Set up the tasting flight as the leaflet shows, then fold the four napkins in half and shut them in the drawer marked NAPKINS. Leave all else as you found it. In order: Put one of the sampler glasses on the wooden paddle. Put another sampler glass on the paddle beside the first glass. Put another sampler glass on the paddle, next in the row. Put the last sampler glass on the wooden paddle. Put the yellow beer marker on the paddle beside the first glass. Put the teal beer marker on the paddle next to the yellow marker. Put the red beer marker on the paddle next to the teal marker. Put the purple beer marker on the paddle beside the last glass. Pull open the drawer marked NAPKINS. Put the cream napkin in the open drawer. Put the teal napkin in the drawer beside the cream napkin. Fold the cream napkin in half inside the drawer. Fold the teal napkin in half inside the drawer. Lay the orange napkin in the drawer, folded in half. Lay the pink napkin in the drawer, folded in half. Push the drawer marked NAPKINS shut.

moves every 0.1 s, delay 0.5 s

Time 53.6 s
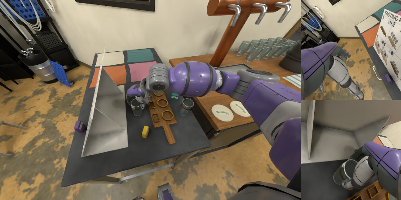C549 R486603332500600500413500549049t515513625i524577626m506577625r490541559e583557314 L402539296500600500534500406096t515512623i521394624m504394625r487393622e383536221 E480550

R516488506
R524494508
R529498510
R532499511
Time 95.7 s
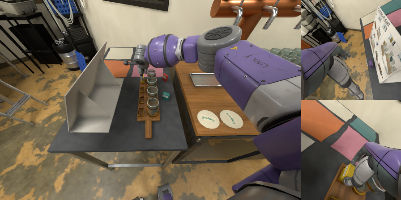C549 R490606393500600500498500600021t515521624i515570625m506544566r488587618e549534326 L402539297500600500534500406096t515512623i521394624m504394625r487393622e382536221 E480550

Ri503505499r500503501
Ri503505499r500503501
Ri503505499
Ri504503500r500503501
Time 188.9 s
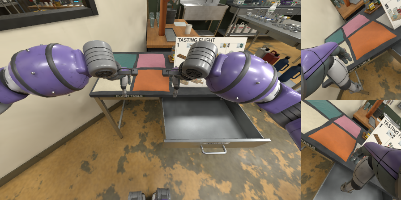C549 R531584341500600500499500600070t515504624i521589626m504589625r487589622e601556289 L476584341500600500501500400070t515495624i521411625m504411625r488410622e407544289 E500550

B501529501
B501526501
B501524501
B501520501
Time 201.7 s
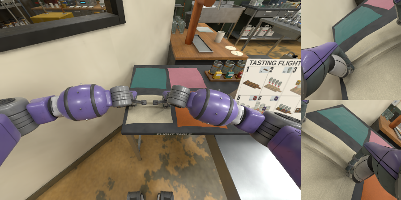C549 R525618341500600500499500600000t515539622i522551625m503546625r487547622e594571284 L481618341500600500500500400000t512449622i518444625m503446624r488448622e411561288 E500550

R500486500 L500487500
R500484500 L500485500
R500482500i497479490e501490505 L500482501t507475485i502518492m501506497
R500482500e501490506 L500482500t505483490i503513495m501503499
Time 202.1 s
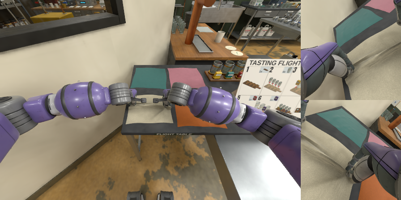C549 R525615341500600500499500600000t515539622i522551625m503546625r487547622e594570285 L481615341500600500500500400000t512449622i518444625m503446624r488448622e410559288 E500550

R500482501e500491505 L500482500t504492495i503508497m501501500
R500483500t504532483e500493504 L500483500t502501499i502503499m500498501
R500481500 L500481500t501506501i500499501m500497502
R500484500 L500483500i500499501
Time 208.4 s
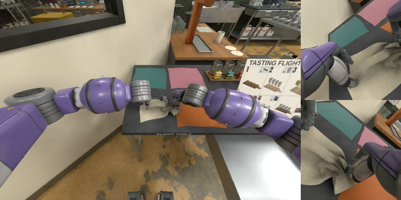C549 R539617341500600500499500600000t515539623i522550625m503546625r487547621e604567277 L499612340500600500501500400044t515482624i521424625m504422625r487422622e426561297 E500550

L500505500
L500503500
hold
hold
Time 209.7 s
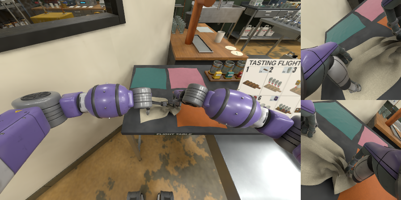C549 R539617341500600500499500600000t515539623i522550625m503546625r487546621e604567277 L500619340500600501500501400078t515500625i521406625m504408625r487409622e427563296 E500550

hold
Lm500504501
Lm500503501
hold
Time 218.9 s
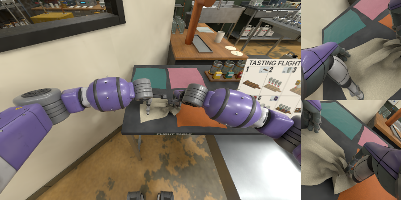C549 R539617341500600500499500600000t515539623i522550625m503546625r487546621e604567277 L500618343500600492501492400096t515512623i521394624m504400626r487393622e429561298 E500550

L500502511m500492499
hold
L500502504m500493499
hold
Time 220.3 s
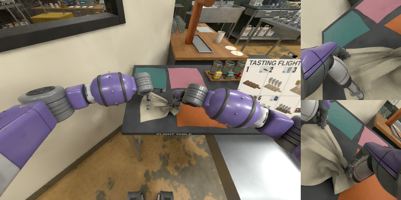C549 R539617341500600500499500600000t515539623i522550625m503546625r487546621e604567277 L500618351500600492500492400096t515512623i521394624m504390625r487393622e431561299 E500550

L498495496502500500500
L497498493504500500500
L497500492504500500500
L497500492504500500500
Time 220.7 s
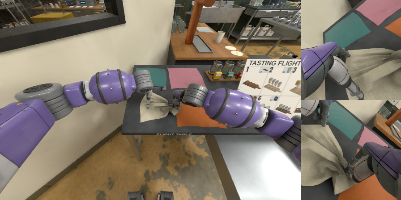C549 R539617341500600500499500600000t515539623i522550625m503546625r487547621e604567277 L500615351500600492501492400096t515512623i521394624m504391625r487393622e431559300 E500550

L497500493503500500500
L498501495502500500500
hold
L500500499501500500500
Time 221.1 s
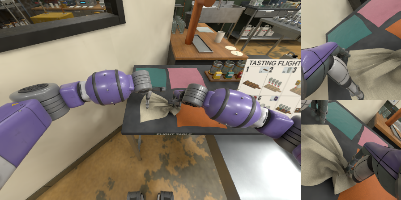C549 R539617341500600500499500600000t515539623i522550625m503546625r487546621e604567277 L499613349500600496501496400096t515512623i521394624m504394626r487393622e428559299 E500550

hold
hold
Lt500499501i500507502m500502500r500502500
Lt500493501i500513501m500508499r500508500
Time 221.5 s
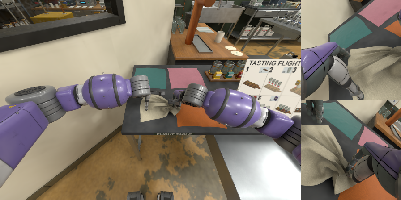C549 R539617341500600500499500600000t515539623i522550625m503546625r487546621e604567277 L498613347500600500500500400096t515512623i521394624m504394626r487393622e426560298 E500550

Lt500488501i500516501m500512499r500511500
Lt500486501i500511500m500512500r500511500
Li500511500m500512501r500511500
Li500512500m500513500r500511500
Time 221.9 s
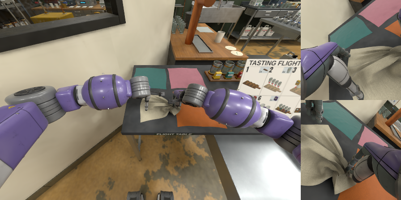C549 R539617341500600500499500600000t515539623i522550625m503546625r487546621e604567277 L498613347500600500501500400096t515512623i521395624m504394626r487394622e426560297 E500550

Lt500497498i500510500m500512500r500511500
Lt500492500i500505500m500510500r500511500
Lt500489500i500502500m500505500r500505500
Lt500497500i500503500m500501500r500504500
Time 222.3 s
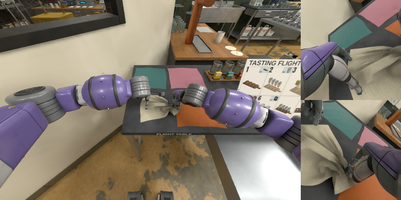C549 R539617341500600500499500600000t515539623i522550625m503546625r487546621e604567277 L498613347500600500501500400074t515498627i521411625m504406625r487406622e426560297 E500550

Lt501487499i500509499m500504499
Lt500498500i501500500m500501500
Lt500494500i500501500m500503500
Lt499502500i500495500m500499500
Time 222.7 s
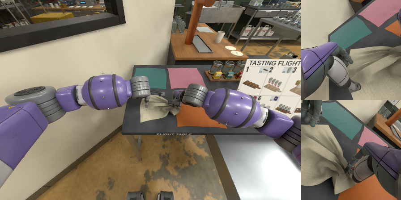C549 R539617341500600500499500600000t515539623i522550625m503546625r487546621e604567277 L498613347500600500500500400053t515489625i521422625m504421625r487420622e426560297 E500550

hold
hold
hold
hold
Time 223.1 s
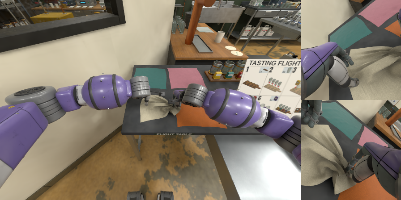C549 R539617341500600500499500600000t515539623i522550625m503546625r487546621e604567277 L498613347500600500500500400043t516483624i521426625m504423625r487422622e426560297 E500550

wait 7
L500504500
L500507500
L500509500
L500509500
L500509500
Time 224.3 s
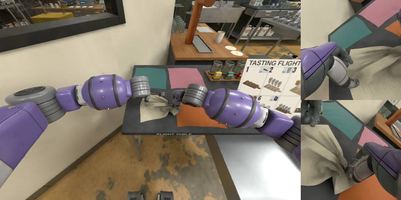C549 R539617341500600500499500600000t515539623i522550625m503546625r487546621e604567277 L498613347500600500500500400046t515484624i521423625m504423625r487422622e426560297 E500550

L500508500
L500507500
L500507500
hold
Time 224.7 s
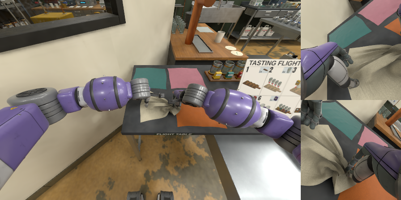C549 R539617341500600500499500600000t515539623i522550625m503546625r487546621e604567277 L498616347500600500500500400046t515484624i521423625m504423625r487422622e426561297 E500550

hold
hold
Lt501497500i500502500m500502500r500503500
Lt500495500i500504500m500504500r500506500
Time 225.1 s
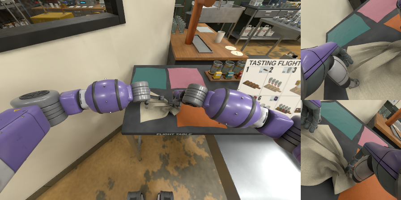C549 R539617341500600500499500600000t515539623i522550625m503546625r487546621e604567277 L498619347500600500500500400046t515484624i521423625m504423625r487422622e427563296 E500550

hold
Lt500495500i500504500m500504500r500506500
Li500504500m500504500r500506500
Lt501495500i500504500m500504500r500506500
Lt501494500i500504500m500504500r500506500
Li500504500m500504500r500506500
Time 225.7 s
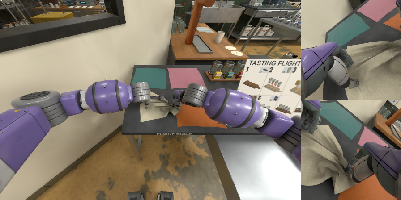C549 R539617341500600500499500600000t515539623i522550625m503546625r487546621e604567277 L498619347500600500500500400042t514483624i521426625m504426625r487427622e427563296 E500550

Lt501498499i500504500m500504500r500506500
Li500504500m500504500r500506499
Li500504500m500504500r500506499
Lt500499500i500504500m500504500r500506500
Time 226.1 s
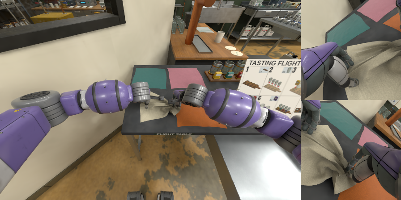C549 R539617342500600500499500600000t515539623i522550625m503546625r487546621e604567277 L498619347500600500500500400037t514482625i521430625m504430625r487434622e427563296 E500550

Li500504500m500504500r500505500
Li500505500m500504500r500505500
Li500506500m500504500r500505500
Li500507499m500504500r500505500
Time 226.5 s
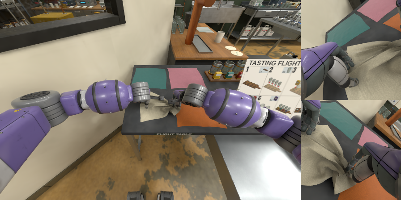C549 R539617341500600500499500600000t515539623i522550625m503546625r487546621e604567277 L498619347500600500500500400030t515481624i521435625m504435625r487441621e427563296 E500550

Li500503499m500504500r500505500
Lm500505500r500504500
L500502499m500505500
Lm500505500
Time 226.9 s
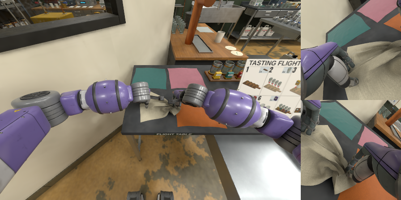C549 R539617341500600500499500600000t515539623i522550625m503546625r487546621e604567277 L498619347500600501501501400027t515481624i521436626m504440625r487448622e427563296 E500550

Lm500505500
Lm500505500
Lt500494500m500501500r500496500
Lt501489499i500503499m501501499
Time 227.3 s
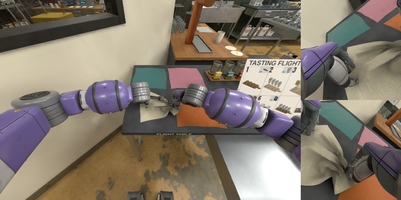C549 R539617341500600500499500600000t515539623i522550625m503546625r487546621e604567277 L498619347500600501501501400023t515480624i521439625m504445625r487452622e427563296 E500550

Lt501485498i499506498m501503498r500497500
Li499507499r501500500
Lt500492498m500504499r500502500
Lt500495499i500503500m500503500
Li500503499m500503499r500503500
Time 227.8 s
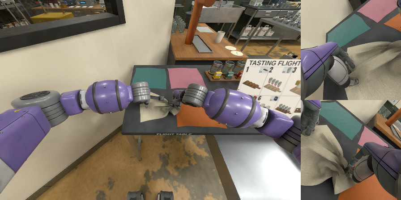C549 R539617341500600500499500600000t515539623i522550625m503546625r487546621e604567277 L498619347500600501500501400018t515478624i521439625m504449626r487451622e427563296 E500550

Lt500497500i500504499m500503500
Lt500496499m500503499
Li500503500m500503500
Lt500496499
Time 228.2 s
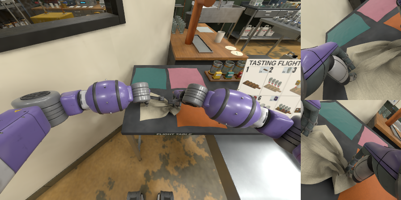C549 R539617341500600500499500600000t515539623i522550625m503546625r487546621e604567277 L498619347500600500500500400002t516466623i520445624m504451624r488450622e427563296 E500550

Li500503499
Lt500495499i500503499
Li500503499
hold
Li500504499
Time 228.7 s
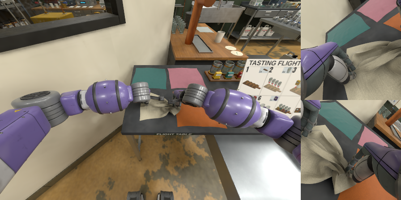C549 R539617341500600500499500600000t515539623i522550625m503546625r487546621e604567277 L498619347500600500500500400000t515464623i520448624m504454625r488453622e427563296 E500550

Lt501494499
hold
hold
Li500505498
Lt500494498
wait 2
R500499500 L499500500
R500497500 L499498499e499495502
R500495500 L499495499
R500493501 L499492500i499504499
R500492501 L499490500
R500492500 L499490499
R500492500 L499491499
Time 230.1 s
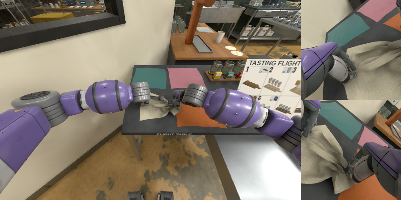C549 R539617341500600500499500600000t515539623i522550625m503546625r487547622e604567277 L498619347500600500500500400000t516464623i522449625m504454625r488453622e427562297 E500550

R500492501 L499491499
R500492501 L499491499
R500493500 L499491499
R500494500 L499493500
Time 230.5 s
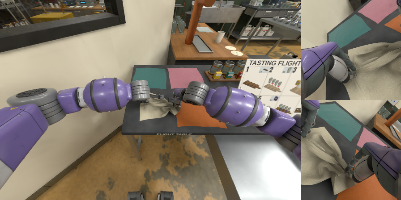C549 R539614342500600500499500600000t515539623i522550625m503546625r487547622e605566278 L498616346500600500500500400000t516464623i521450625m504454625r488453622e426560297 E500550

R500495500 L500494500
hold
hold
hold
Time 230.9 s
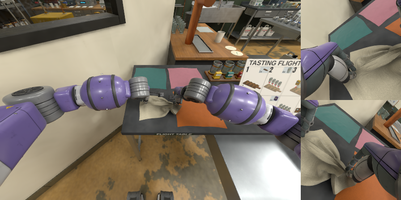C549 R539611342500600500499500600000t515539623i522550625m503546625r487547622e605565278 L497612346500600500500500400000t515464623i521450625m504454625r488453622e425559297 E500550

hold
R500496500 L499496499
R499491500 L498491498
R498486500 L498486497
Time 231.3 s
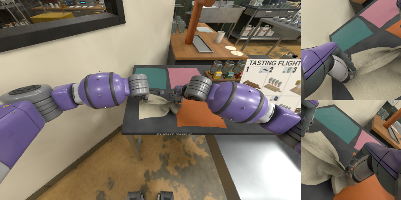C549 R539609342500600500499500600000t515539623i522550625m503546625r487547622e605565278 L497610346500600500500500400000t515464623i521450625m504454625r488453622e425558297 E500550

R497483499 L498483497
R497481499 L497480496
R497480499 L497479497e496487502
R498480499 L497480496e496487502
R498480499 L497480496
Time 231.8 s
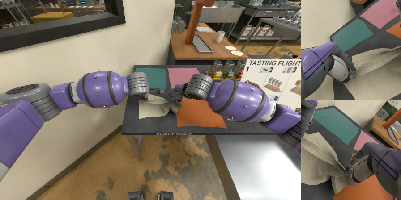C549 R539607342500600500499500600000t515539623i522550625m503546625r487547622e605564279 L497607345500600500501500400000t515464623i521450625m504454625r488453622e424557297 E500550

R497480499 L497480496
R497481499 L497479497
R497480499 L497480496
R497480499e498489507 L497481496
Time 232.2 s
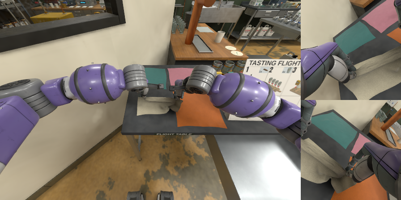C549 R538598341500600500499500600000t515539623i522550625m503546625r487547622e605561281 L495598344500600501501501400000t515464623i521450625m504454625r488453622e422552298 E500550

R497480500 L497480497
R498481500 L497480496
R498485499 L498484497
R499489499 L499488498
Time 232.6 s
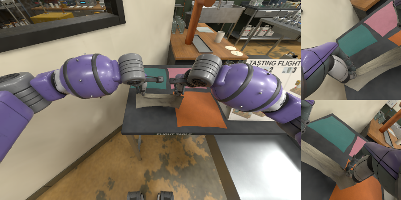C549 R537590341500600500499500600000t515539623i522550625m503546625r487547622e604558284 L494590342500600500501500400000t515464623i521450625m504454625r488453622e421549298 E500550

R499494500 L499494499
hold
hold
hold
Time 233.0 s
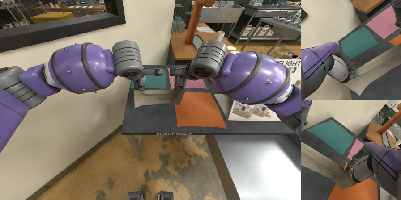C549 R536582341500600500499500600000t515539623i522550625m503546625r487547622e603554286 L493582341500600500501500400000t515464623i521450625m504454625r488453622e420545299 E500550

hold
hold
hold
hold
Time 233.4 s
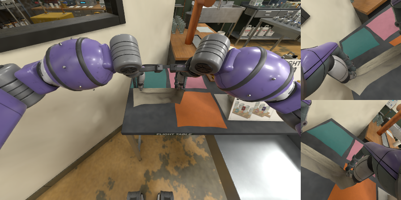C549 R535581341500600500499500600000t515539623i522550625m503546625r487547622e602554287 L493581340500600500501500400000t515464623i521450625m504454625r488453622e420545299 E500550

hold
hold
hold
hold
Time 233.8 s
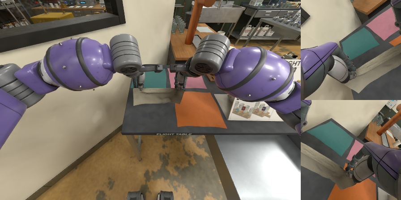C549 R535581341500600500499500600000t515539623i522550625m503546625r487547622e602554287 L493581340500600500501500400000t515464623i521450625m504454625r488453622e420545299 E500550

hold
hold
hold
hold
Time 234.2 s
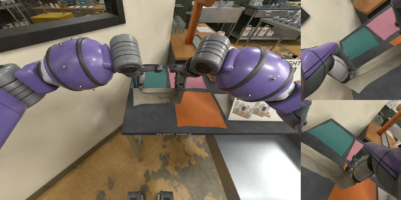C549 R535581341500600500499500600000t515539623i522550625m503546625r487547622e602554287 L493581340500600500501500400000t515464623i521450625m504454625r488453622e420545299 E500550

B498499500
B491497500
B480494500
B467490500
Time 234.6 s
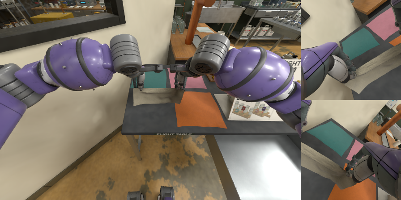C549 R535581341500600500499500600000t515539623i522550625m503546625r487547622e602554287 L493581340500600500501500400000t515464623i521450625m504454625r488453622e420545299 E500550

R501498496 B456487500
B447484499
B441482499
B438481500
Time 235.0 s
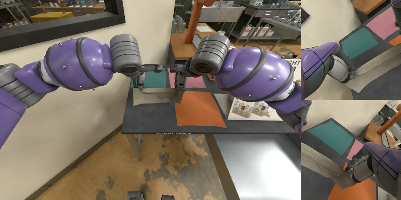C549 R535581340500600500499500600000t515539623i522550625m503546625r487547622e602554287 L493581340500600500501500400000t515464623i521450625m504454625r488453622e420545299 E500550

B435481500
B436481500
B440482499
B445483500
